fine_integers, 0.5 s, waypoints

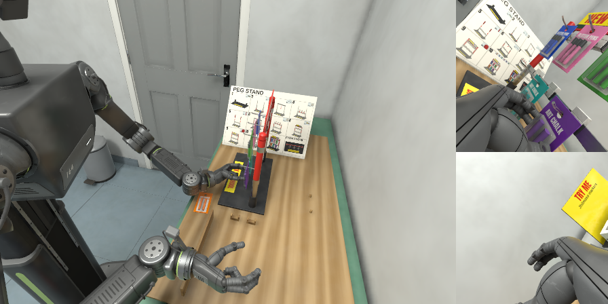R 513 -249 230, 95 31 7, 31 -95 0, 54, tips 12 6 105, 20 73 105, 5 72 105, -8 34 55, -18 32 50. L 583 144 108, 93 -36 -3, -36 -93 -2, 32, tips 13 -17 104, 21 -61 106, 6 -61 105, -8 -36 47, -18 -35 42. Base. Camera 424 -491 706, 12 79 -60, 99 -12 4
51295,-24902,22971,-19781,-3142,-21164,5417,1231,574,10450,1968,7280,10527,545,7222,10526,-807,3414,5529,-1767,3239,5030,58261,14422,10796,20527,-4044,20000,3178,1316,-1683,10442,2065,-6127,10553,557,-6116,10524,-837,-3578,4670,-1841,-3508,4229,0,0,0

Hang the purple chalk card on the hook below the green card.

51296,-24827,22993,-19802,-3101,-21132,5403,1234,560,10449,1966,7297,10527,542,7238,10528,-809,3423,5533,-1749,3241,5044,58204,14471,10721,20535,-4039,19992,3391,1316,-1579,10443,2048,-6242,10559,541,-6230,10539,-852,-3507,4721,-1811,-3510,4225,6,2,1
